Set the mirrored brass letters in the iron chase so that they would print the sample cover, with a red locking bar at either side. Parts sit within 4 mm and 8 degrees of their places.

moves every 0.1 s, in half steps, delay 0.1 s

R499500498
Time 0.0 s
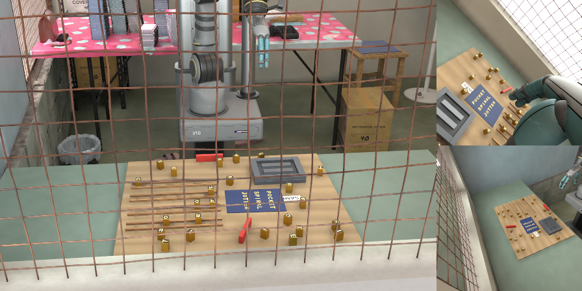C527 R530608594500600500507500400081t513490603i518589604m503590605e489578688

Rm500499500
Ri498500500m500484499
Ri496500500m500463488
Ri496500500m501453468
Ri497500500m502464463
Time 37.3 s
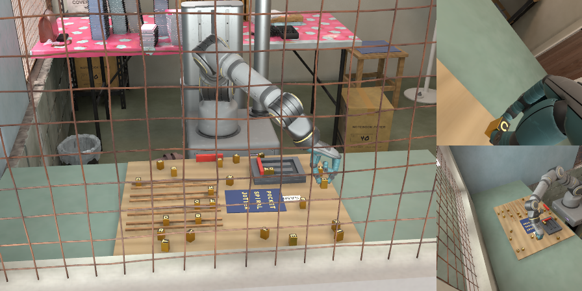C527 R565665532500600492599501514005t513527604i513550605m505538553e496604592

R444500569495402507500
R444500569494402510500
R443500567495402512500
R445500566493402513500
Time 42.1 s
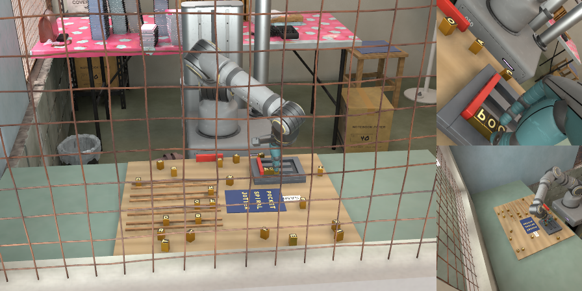C527 R539672562502600501494499600004t512526604i513549605m505536560e491607591

Rt502513496i502491497m500500497
Ri501491497
Rt501509498i501493498m500500497
R498502501t501504499i501497499
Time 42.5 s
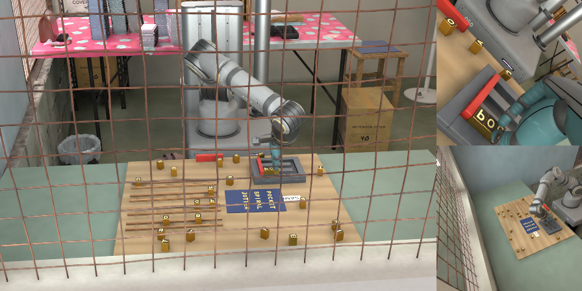C527 R539672562502600501494499600000t513529603i514544604m505536557e491607591

Rt501504499m500501499
Rt501505499i501497499
Rt501506498i500496498m500500499
Rt501507498i500495498m500500499
R498496501
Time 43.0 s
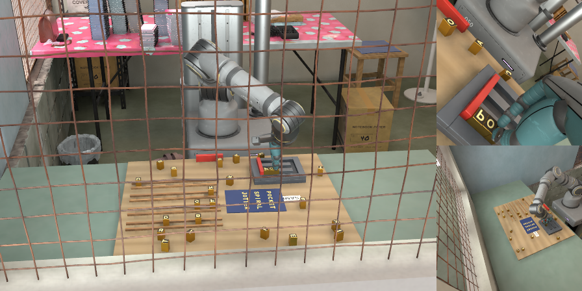C527 R539672562502600501494499600000t512529603i514545604m506537555e491607591

R500478500t501503499i500500499m500500502
R502464495500506500500t500496501i499507501m500501504
R508462485500522500500t500492501i499512502m500500504
R513474470500544500500i499510502
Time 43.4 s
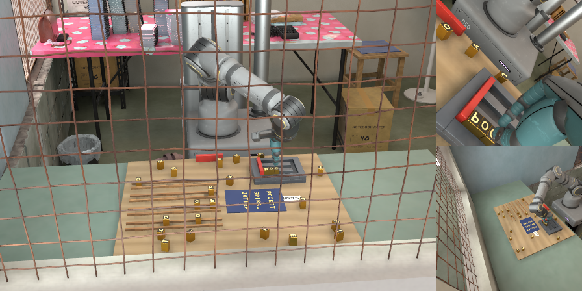C527 R539668561502600501496499600001t513529603i514547604m506537558e491606591

R524488451500568500500i499506501m500500502
R529496436500586500500m500500502
R533498430500596500500
R532500428501600497500
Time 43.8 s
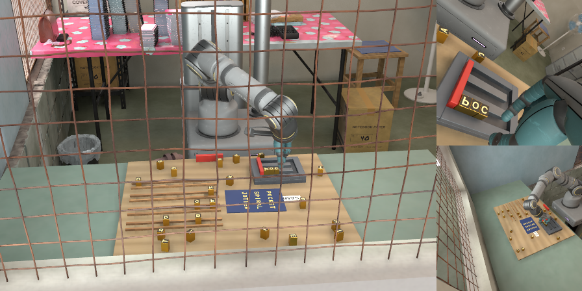C527 R543665553502600500537499593010t513524604i513555605m506537561e491607591

R534498427501600497500m500500501e484504500
R534498427499600498500
R534498427500600500500
R535500429500600500500m500499501
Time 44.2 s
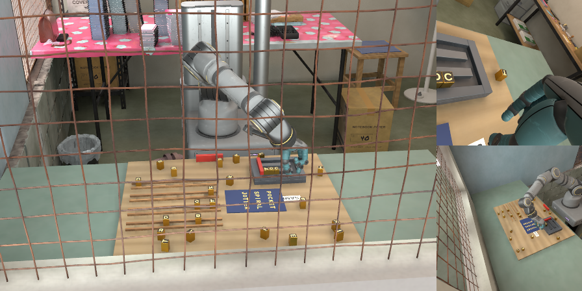C527 R550665540502600499583499555011t513523604i513556605m506537561e490608590

R535500429499600498500
R535500429499600498500
R535498429499600498500
R535498429500602500500
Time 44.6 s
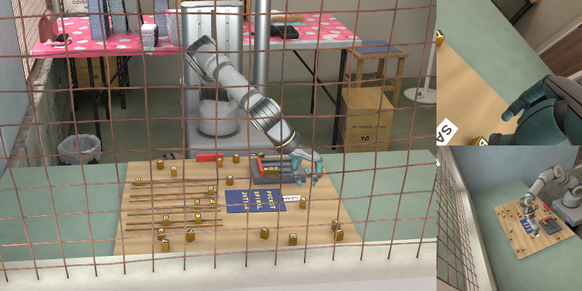C527 R556666528501600499600499498010t513523604i513556605m506536562e491605592

R535498429500602500500
R535500429500600500500
R534500427500600500500
R533504430500596500500
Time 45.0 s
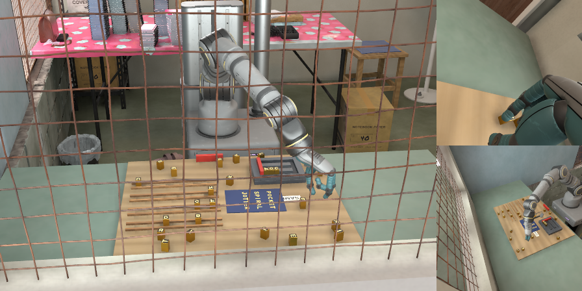C527 R562666515501600500580500441010t513523604i513556605m506536562e500601595

R530514438498584501500
R526526452498568501500
R518536465498550501500
R511538478498532501500
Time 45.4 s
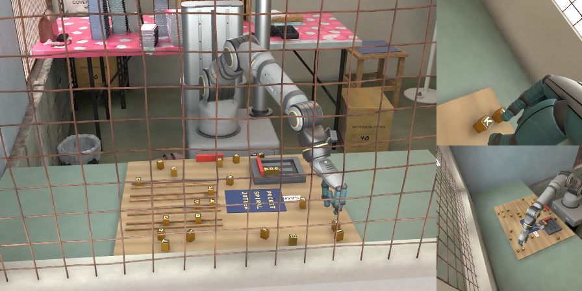C527 R567669505501600501543500410010t513523604i513556605m506536562e516604595

R505526488498516501500
R502512495498506501500
hold
R498500501
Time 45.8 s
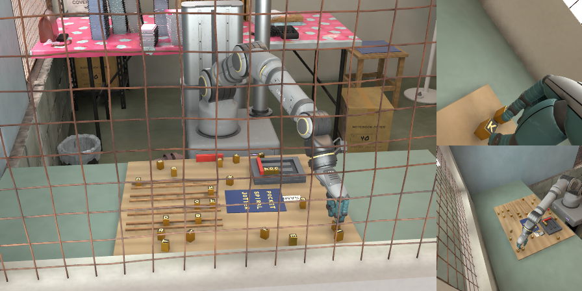C527 R568673503500600500533500406010t513523604i513556605m506536562e522608594

hold
hold
R504502503500502500500
R508508502
R508516502
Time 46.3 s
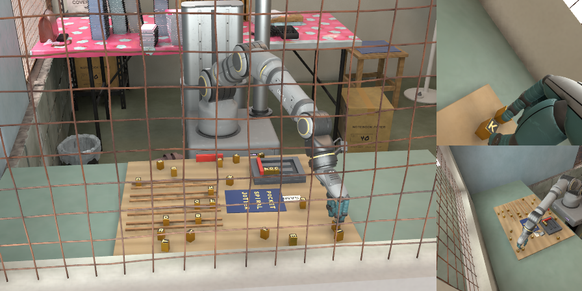C527 R569673503500600500533500405010t513523604i513556605m506536562e522608595

R503520501500502500500
R498516501
R498510501t500501501i500497500
Rt500504501i501494500
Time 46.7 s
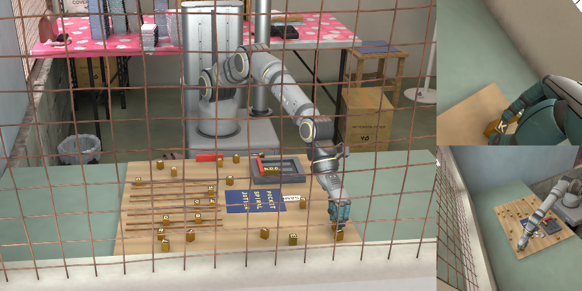C527 R570677503500600500532500405010t513523604i513556605m506536562e523609595

R498504501t500504500
Rt500506500i501494500
Rt500503499i500497499
Rt501508498i501492497m500500499
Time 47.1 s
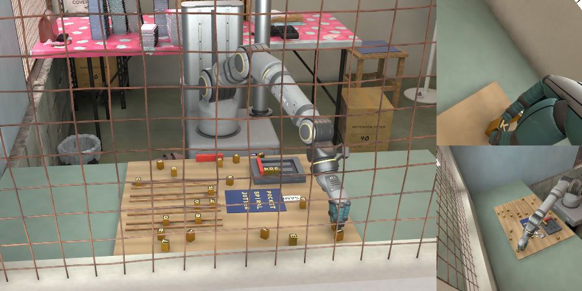C527 R570677503500600500532500405005t513526605i513551606m506536562e523609594

Rt501513496i502487495m500500497
R500496500t501514495i502486495
R500490500t501515495i502486495m500500497
R500468500t501514495m500500497
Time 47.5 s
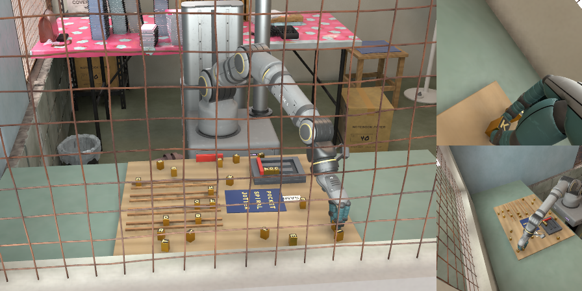C527 R570677503500600500532500405004t513527604i513551605m506536560e523609594

R496446502500498500500
R492434511499482498500m500500497
R486442525497464499500
R476462545497438499500
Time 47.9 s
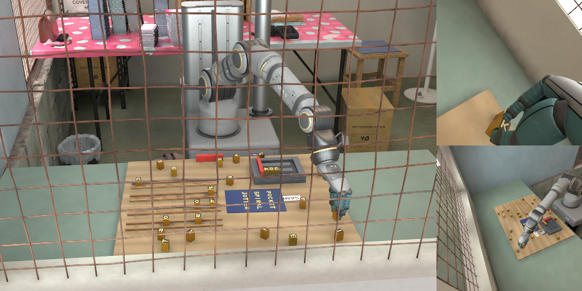C527 R569669504500600500537499407004t513527604i513551605m506537556e522607596

R470482559496416502500m500500498
R468494567495402503500
R469496569494398501500
R470496571494398501500m500501498
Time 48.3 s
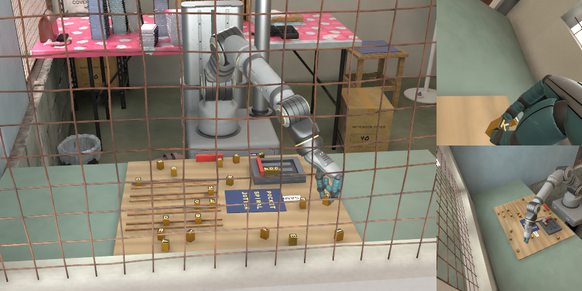C527 R565666514500600497577498436004t513527604i513551605m506537554e507600597

R468496572495398503500
R468498572496398505500
R466500573497398506500
R468500572495398507500
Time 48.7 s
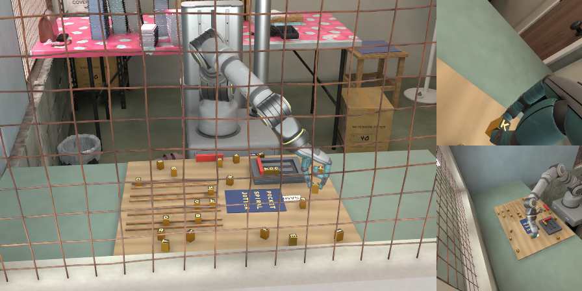C527 R559665527500600493600499492004t513527604i513551605m506538553e494601595

R465500571495398507500
R468500572496398509500
R466500573495398512500
R468500572495398512500
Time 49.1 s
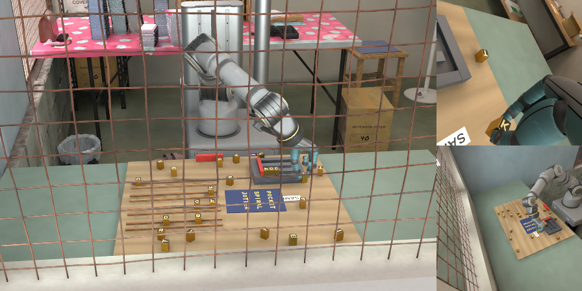C527 R554665539501599489586505551004t513527604i513551605m506538553e490604593

R466502573496398514500
R468502572494398514500
R468502572495400516500
R471500564494412514500
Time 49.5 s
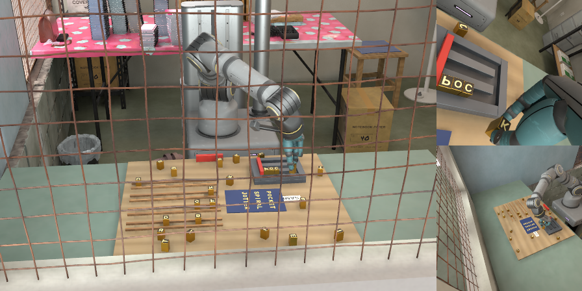C527 R548665552502599485540513591004t513527604i513551605m506538553e491603593

R474502553496426514500e504488512
R481506537499446510500
R487508527499462507500
R494506514500478504500
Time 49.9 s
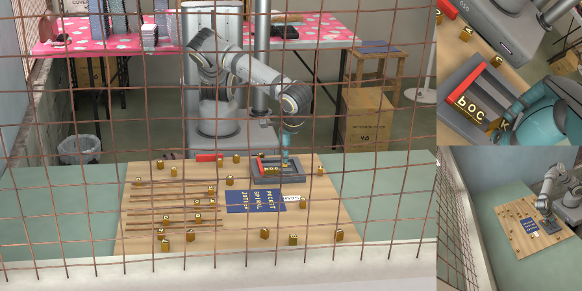C527 R544666560502599483498517599004t513527604i513551605m506538553e492600596

hold
hold
R497500499
hold
hold
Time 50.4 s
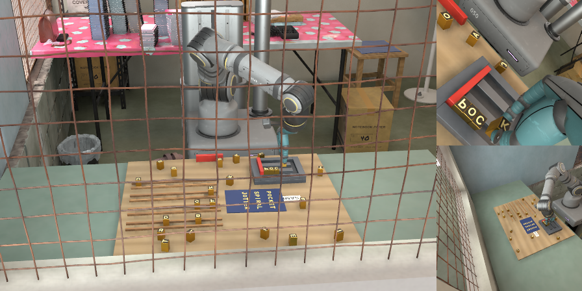C527 R544667562501599483491517598004t513527604i513551605m506538553e492600596

hold
R500502500
R499506498501502497500
R499510498501504497500
R496512497503504496500
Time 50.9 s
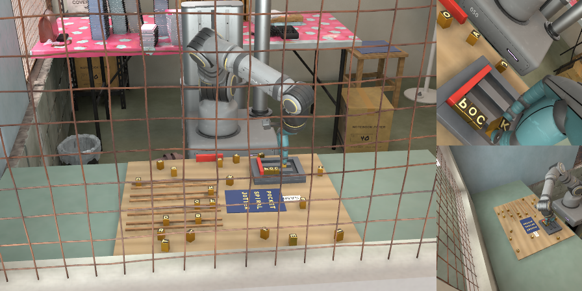C527 R544667562502599483491517598004t513527604i513551605m506538553e492600596

R497514499503504496500
R497514499
R500512500502502499500
R500512500
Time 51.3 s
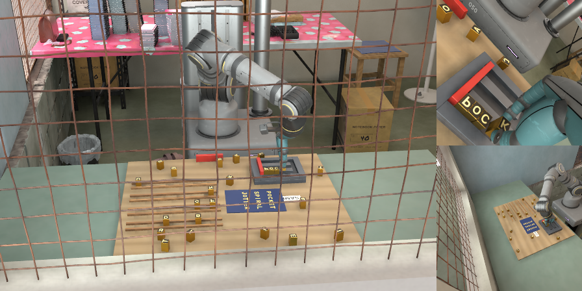C527 R544670561503599485494516599004t513527604i513551605m506538553e491601595

R500510500
R499510503
R498506505
R497506506502500499500
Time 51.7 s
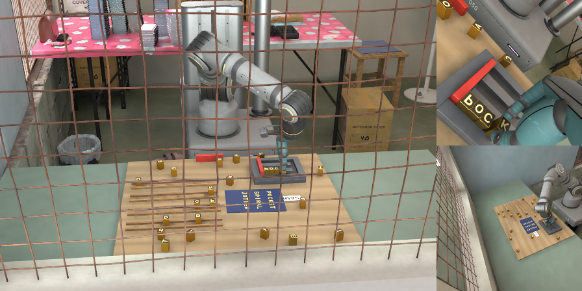C527 R544672562503599485494515599004t513527604i513551605m506538553e491602594

R496506502512500501500
R495508496521500500500
R494510489526500502500
R492510489524500503500t502513496i502488495
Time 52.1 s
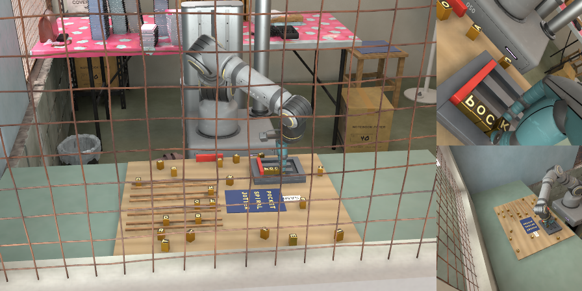C527 R543673562503600492494508600004t512527604i513550605m506538553e492604592

R494504492517500502500t501506499i501494499
R495500496t500499500i500501500
hold
Rt500498500i500501500
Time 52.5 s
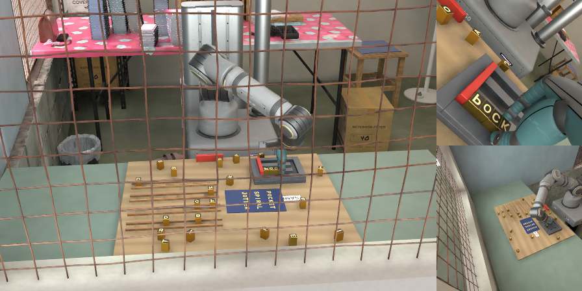C527 R543674561502600502494498600006t512526605i513552606m506538553e494610589

Rt500498500i500501500
Rt501497500i500502500
Rt501497500i500502499
Rt500498500
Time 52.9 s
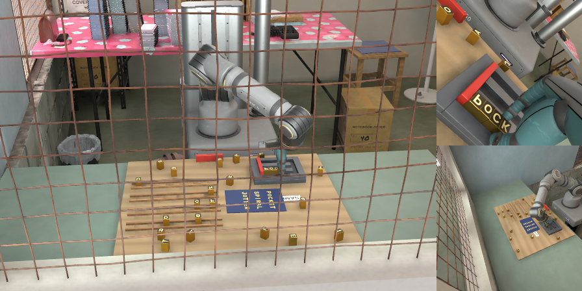C527 R543674561501600502494498600009t512524604i513554606m506538553e494610589

R500496500
R500482500
R498464496t500501500m500499502
R499452478497514499500m500500505
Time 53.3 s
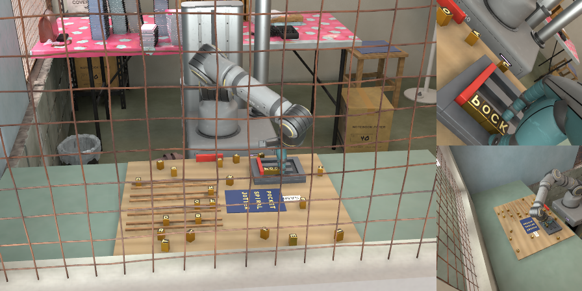C527 R543673561502600502494498600011t512522604i513555605m506538553e494609589

R499452451492530498500t500499500i500503500m500500505
R498468412484556495500t500498500m500500503
R497484381478574493500m499498504
R499496362475588488500m499500504
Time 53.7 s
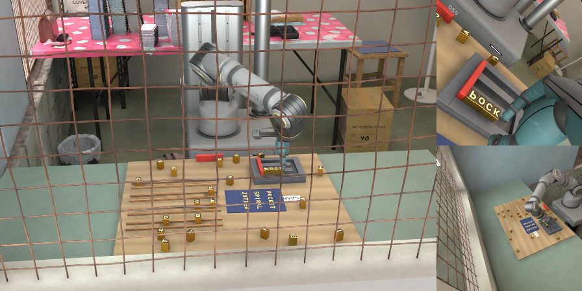C527 R543665551503600495516504599013t512522604i513557605m506537558e494609589

R499500355475590486500m500500504
R499500355474592482500m500500502
R498500353473590478500m500500501
R498500353472590474500
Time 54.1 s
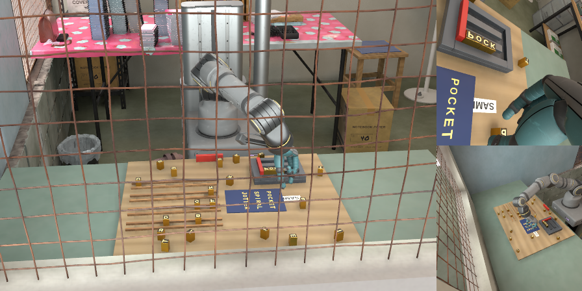C527 R543665525504598479565513575013t512521604i513558605m505536562e495615586

R498502353473588471500
R500512368475580470500
R500526386479566473500
R498538417483550477500
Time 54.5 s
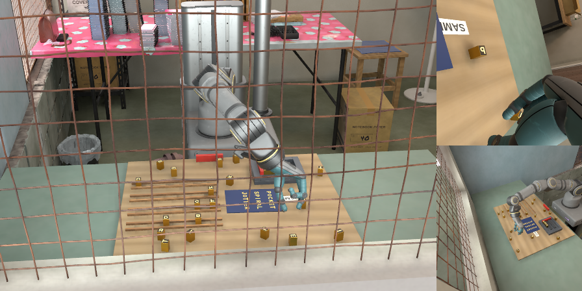C527 R543666501505593462595508531013t512521604i513558605m505536562e496622583

R500544441487534484500
R498534467493520490500
R500518484495508496500
hold
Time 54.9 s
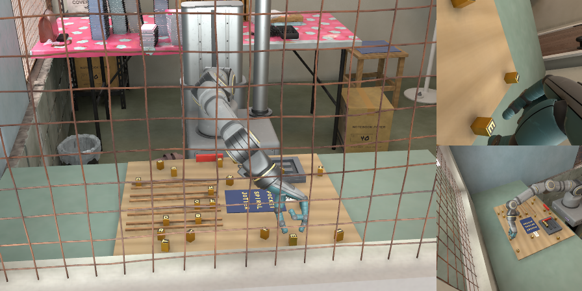C527 R543673490505589456599500511013t512521604i513558605m505536562e495627581

R500500500
hold
hold
R500512500500496500500
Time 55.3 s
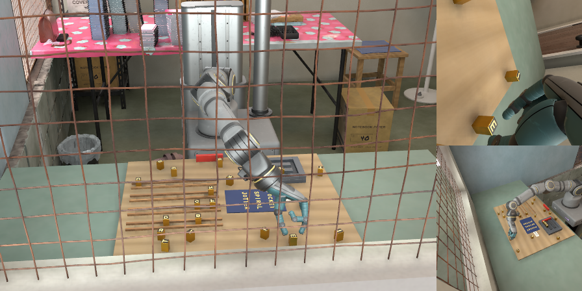C527 R543673490505589455599500511013t512521604i513558605m505536562e495627581

R500524500500494500500t500502500i500499500
R500524500500494500500t500503500
R500514500t501507499i501495499m500500499
R498506501t500504500i500497500m500500501
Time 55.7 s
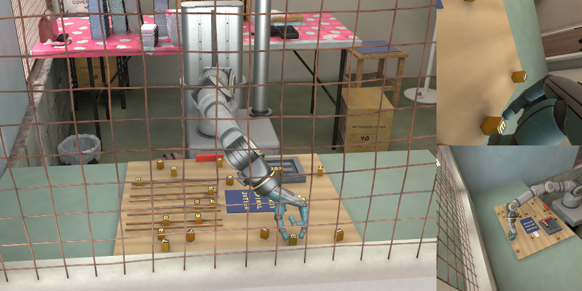C527 R543677490506589455599500514011t513523604i513557605m505536562e495629580

Rt500503500m500500501
R498502501t500503501i499498501
Rt500503500
Rt500504500i500496500
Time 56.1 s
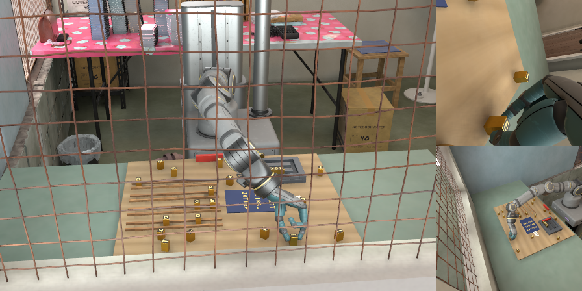C527 R543677490507589455599500514006t513527605i513554605m505536563e495630580

Rt500502500i500499500
R500496500t500507498i501494498m500500499
R500490500t501512496i502489496m500500497
R500468500t501515494i502486495
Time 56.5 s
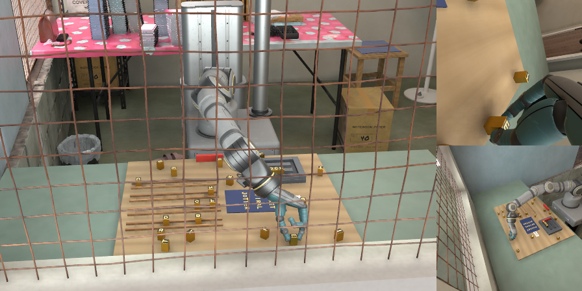C527 R543677490507589455599500514004t513528605i513553605m505536562e495630580

R498446505500498500500t501514495i502487496m500500497
R499436528498484501500m500500497
R500442555496466500500
R500462593494442501500m500500497
